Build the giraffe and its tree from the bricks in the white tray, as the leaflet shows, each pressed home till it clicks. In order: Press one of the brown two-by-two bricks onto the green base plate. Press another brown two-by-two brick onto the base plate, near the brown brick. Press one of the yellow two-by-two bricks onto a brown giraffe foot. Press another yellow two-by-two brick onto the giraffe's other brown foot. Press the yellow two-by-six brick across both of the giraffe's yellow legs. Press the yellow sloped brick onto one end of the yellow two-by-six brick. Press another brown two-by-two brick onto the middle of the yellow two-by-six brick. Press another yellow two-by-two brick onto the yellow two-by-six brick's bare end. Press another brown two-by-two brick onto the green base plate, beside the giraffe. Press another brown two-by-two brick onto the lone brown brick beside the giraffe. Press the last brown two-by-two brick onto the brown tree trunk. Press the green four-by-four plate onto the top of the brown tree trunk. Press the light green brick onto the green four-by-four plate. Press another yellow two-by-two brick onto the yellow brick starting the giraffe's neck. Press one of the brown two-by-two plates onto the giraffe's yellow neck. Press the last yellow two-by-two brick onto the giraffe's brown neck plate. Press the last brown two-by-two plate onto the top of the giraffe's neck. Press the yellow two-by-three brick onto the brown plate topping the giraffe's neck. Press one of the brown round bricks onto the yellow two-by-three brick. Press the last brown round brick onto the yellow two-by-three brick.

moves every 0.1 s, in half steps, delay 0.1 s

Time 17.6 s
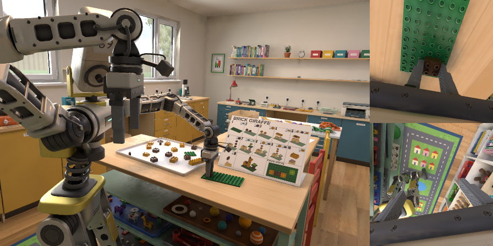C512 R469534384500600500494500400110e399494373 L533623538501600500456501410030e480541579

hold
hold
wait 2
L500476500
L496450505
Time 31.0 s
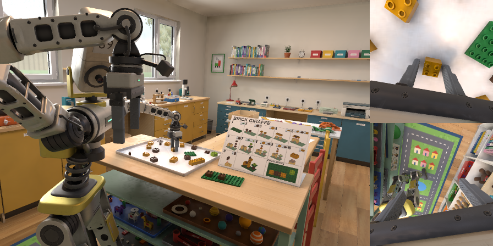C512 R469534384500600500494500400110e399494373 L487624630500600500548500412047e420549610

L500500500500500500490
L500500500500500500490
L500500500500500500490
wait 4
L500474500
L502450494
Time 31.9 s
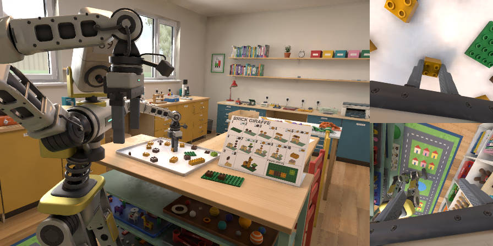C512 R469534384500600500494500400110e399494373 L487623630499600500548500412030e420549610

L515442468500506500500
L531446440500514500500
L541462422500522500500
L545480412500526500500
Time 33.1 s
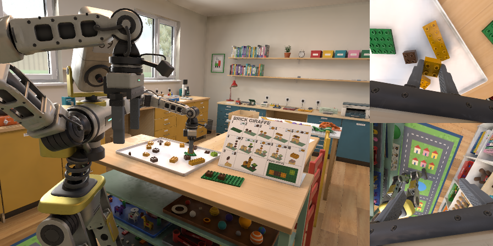C512 R469534384500600500494500400110e399494372 L512609580500600501499501400030e444541606

L546500407498528499500
L546498407500528500500
L546500407500528500500e576482446
L547500409500528500500
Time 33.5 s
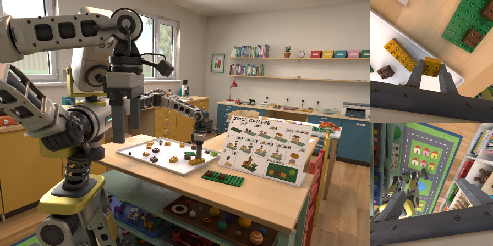C512 R469534384500600500494500400110e399494373 L522609559500600501477500403030e461538597

L545502415498526499500
L540508423498524499500
L529514443500518500500
L519516463500510500500
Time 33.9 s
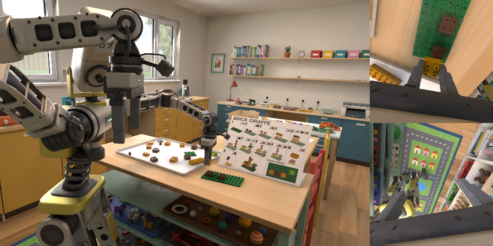C512 R469534384500600500494500400110e399494373 L532610541500600500459500409030e475537585

L509512484
hold
hold
L500500500
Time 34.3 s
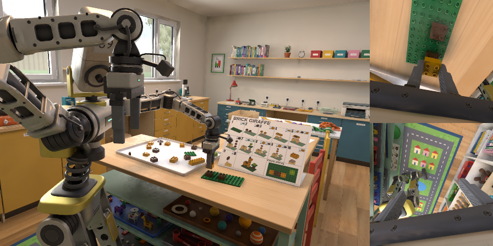C512 R469534384500600500494500400110e399494373 L533612538500600500457500410030e479538581

L500502500
L500512500
L499522502500502500500
L499522502
L500516500
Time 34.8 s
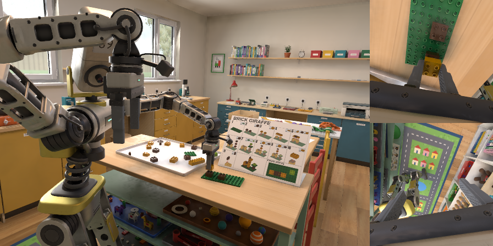C512 R469534384500600500494500400110e399494373 L533615538500600500456500410030e479539580

L500512500
L500510500
L500510500
L500514500
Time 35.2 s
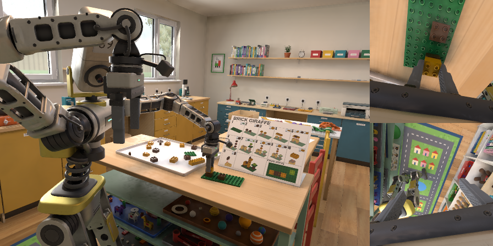C512 R469534384500600500494500400110e399494373 L533618538500600500456500410030e479540580

L500518500
L500520500
L500518500
L500516500
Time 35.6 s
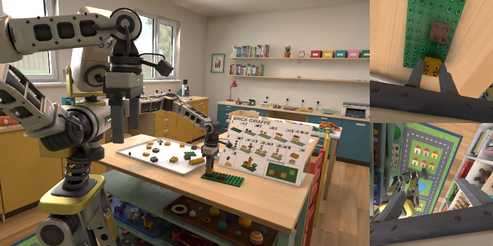C512 R468534384500600500494500400110e399494373 L533618538500600500456500410030e480541580

L500510500
L500504500
L500502500
hold
hold
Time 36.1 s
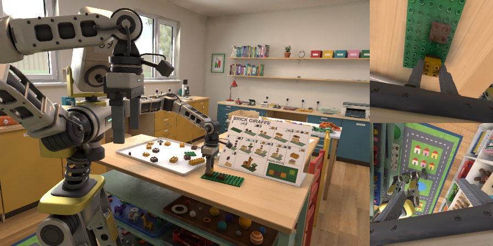C512 R469534384500600500494500400110e399494373 L533618538500600500456500410030e479541580

L500502500500500500514
hold
hold
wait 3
L500474500
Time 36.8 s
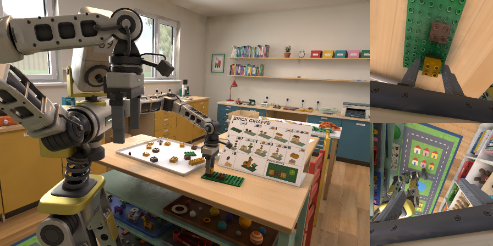C512 R469534384500600500494500400110e399494373 L533619538500600500456500410044e479541580

L499446504
L487426518
L473424535500498500500
L457446558500496500500e447474552
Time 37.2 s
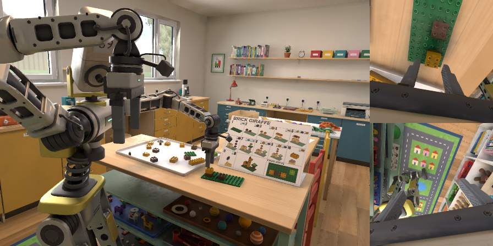C512 R469534384500600500494500400110e399494373 L532609540500600500456501410044e477537583

L445476579
L438498587499496502500
L437508588
L437512588502496501500
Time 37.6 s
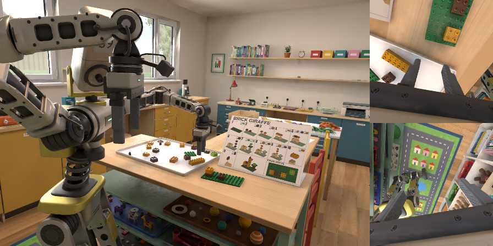C512 R469534384500600500494500400110e399494372 L521601555500600500458500409044e462535596

L435512587502496501500
L437512585502496501500
L438512587500496500500
L437512588500496500500
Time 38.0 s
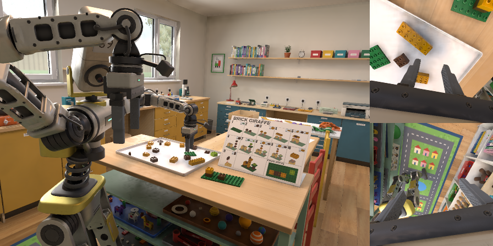C512 R469534384500600500494500400110e399494372 L507604575500600500461500408044e443540606

L437512588500496500500
L438512587500496503500
L438510587500496503500e421536500
L437510588502496501500e423534497
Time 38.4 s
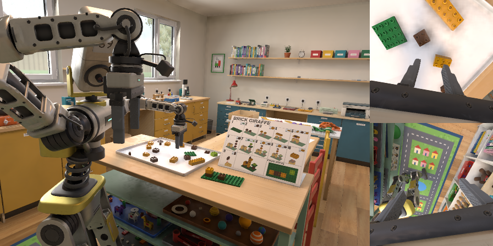C512 R469534384500600500494500400110e399494372 L493607594500600500464500407044e423547610

L437510585500496500503e433530492
L435510587502496501500
L438508587500496500500
L437508588500496500500
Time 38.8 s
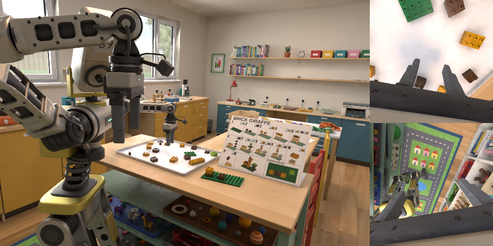C512 R469534384500600500494500400110e399494373 L479609613500600500467500406047e407554609

L437508588502496501500e462512489
L438508587502496501500e469512489
L438506587500496500500e478510492
L437506588500496500500e482506493
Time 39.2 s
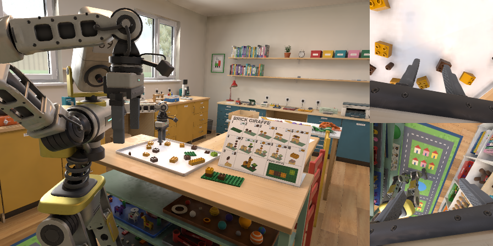C512 R469534384500600500494500400110e399494373 L465610633500600500469500405047e398557606

L438508587503496500500e490500496
L441512581503496500500e497498500
L447514573502496501500e506498502
L463518555
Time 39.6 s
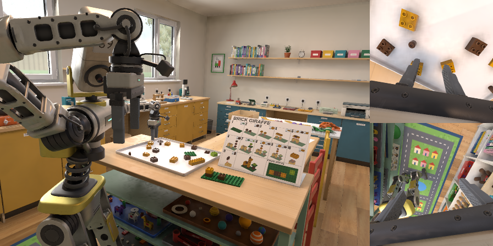C512 R469534384500600500494500400110e399494372 L451612651500600500472500404047e396557605

L478520534
L491514516
hold
hold
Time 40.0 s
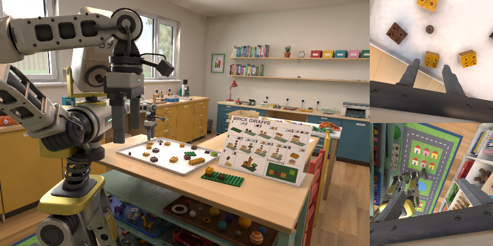C512 R469534384500600500494500400110e399494373 L445616660500600500473500404047e398557606

hold
L500512500
L501522498
L503528500
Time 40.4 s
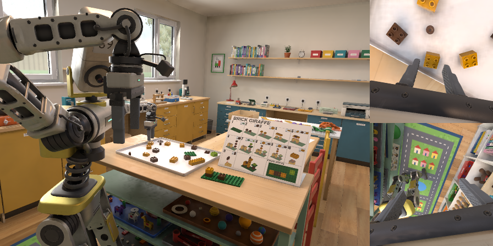C512 R469534384500600500494500400110e399494373 L445617660500600500473500404047e398557606

L502528501
L500522500
L500514500
L500508500
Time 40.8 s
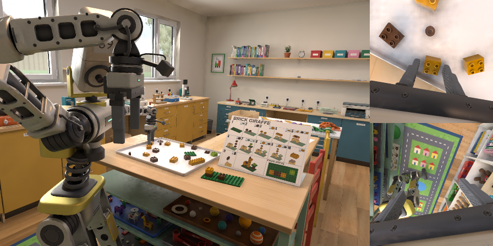C512 R469534384500600500494500400110e399494373 L445623660500600500473500404047e399558606

hold
hold
L500498500500500500460
L500498500500500500460
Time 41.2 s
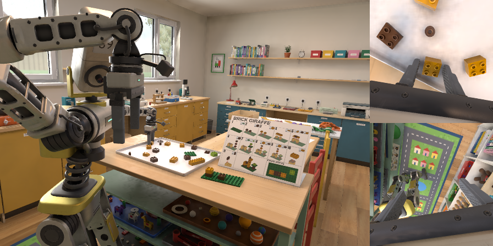C512 R469534384500600500494500400110e399494373 L445624660500600500473500404047e399558606

L500500500500500500469
hold
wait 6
L501474498e496500499
L505450494e491496498
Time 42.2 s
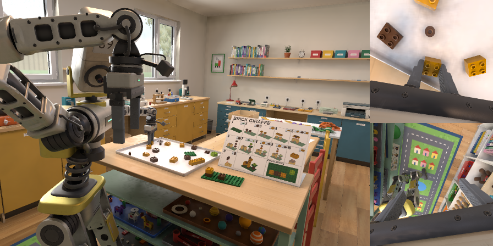C512 R469534384500600500494500400110e399494373 L445624660500600500473500404030e399558606

L521440470e487492497
L542442446500502500500e491496498
L556458429
L564478420499504502500
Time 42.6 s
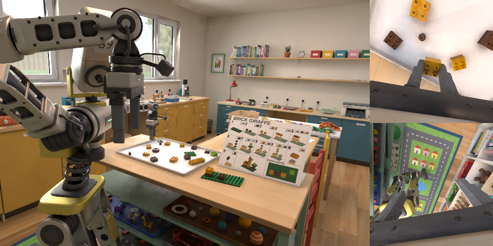C512 R469534384500600500494500400110e399494373 L450612654500600501473501404030e396557605

L568488416497504500500
L568492416498504499500e519500506
L565494416e528500508
L568492416500504500500e536494510
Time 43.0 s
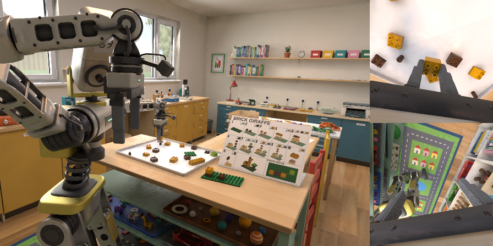C512 R469534384500600500494500400110e399494373 L465608636500600501470500405030e399556606

L568492416
L568494416497504500500
L565494416
L565494416498504499500
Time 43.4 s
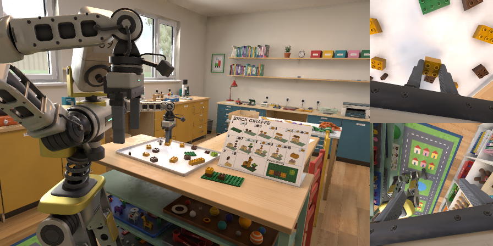C512 R469534384500600500494500400110e399494373 L480606617499600500468500405030e408553609

L568496416
L568498416500504500500
L568498416500504500500
L566496417
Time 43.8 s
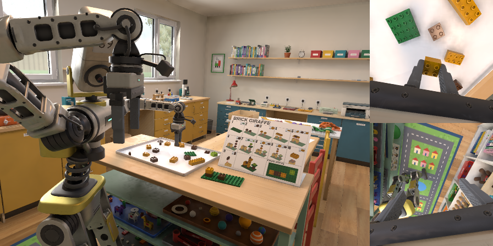C512 R469534384500600500494500400110e399494373 L494605598499600500465500406030e424547610

L566498417498504499500
L568500416e588472475
L566500414500504500500e588470468
L566498417e587474461
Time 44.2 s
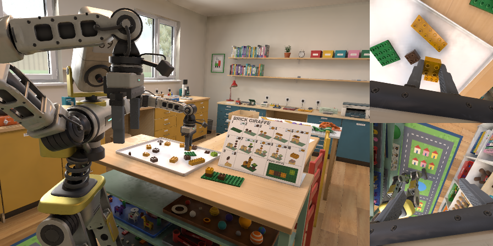C512 R469534384500600500494500400110e399494373 L509605580499600500463500407030e443541606

L566502417498504499500e585480454
L568502416498504499500
L568502416500504500500
L568502416
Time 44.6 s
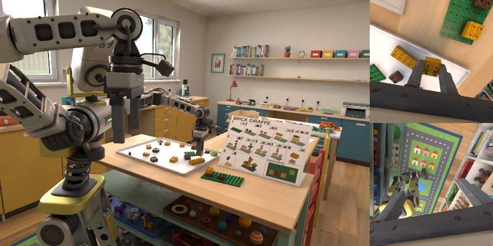C512 R469534384500600500494500400110e399494373 L524605561499600500460500408030e463536596

L565504416500504497500
L564506417
L562510422500504500500
L555518431
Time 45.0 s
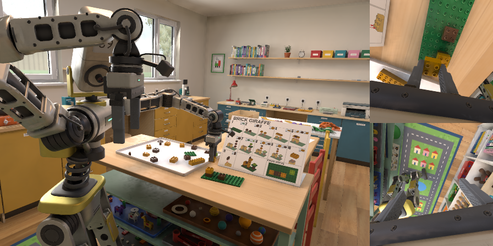C512 R469534384500600500494500400110e399494372 L539606542499600500458500409030e479536580

L538524453
L521526476500502497500
L509518492
hold
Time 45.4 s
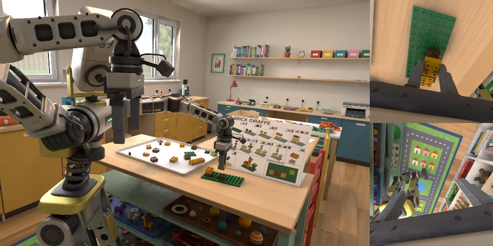C512 R469534384500600500494500400110e399494372 L547611531499600500456500410030e487540567

L500500500
hold
L500502500
L500512500
L500522500
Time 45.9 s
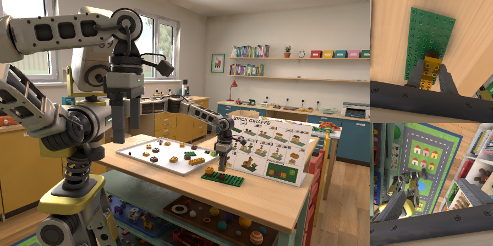C512 R469534384500600500494500400110e399494372 L548612531500600500456500410030e487541567

L500520500
L500516500
L500512500
L500510500
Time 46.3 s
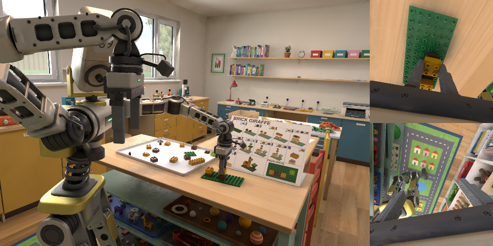C512 R469534384500600500494500400110e399494372 L548616531499600500456500410030e488543566

L500510500
L500514500
L500518500
L500522500
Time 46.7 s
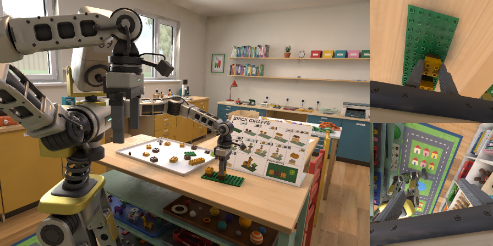C512 R468534384500600500494500400110e399494372 L548618531500600500456500410030e488544566

hold
hold
L500510500
L500504500
L500502500
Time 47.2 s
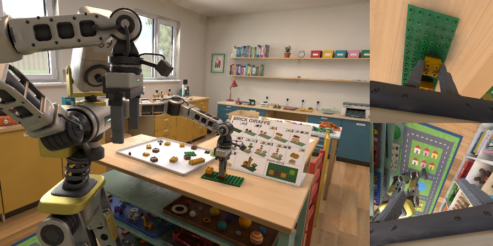C512 R468534384500600500494500400110e399494372 L548618531500600500456500410030e488544566

hold
hold
L499502502500500500514
hold
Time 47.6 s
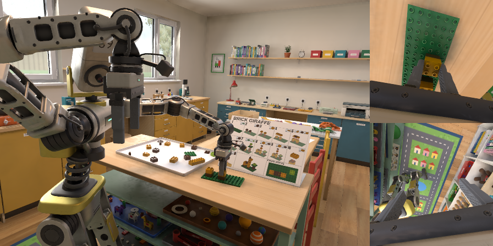C512 R469534384500600500494500400110e399494372 L548618531500600500456500410031e488544566

L500502500
hold
hold
hold
L500476500
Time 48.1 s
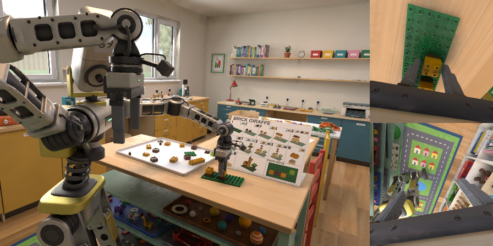C512 R469534384500600500494500400110e399494372 L548619531500600500456500410044e488544566

L497452503500498500500e496470507
L487436512500488500500e486458522
L469434526500476500500
L452458546500464500500
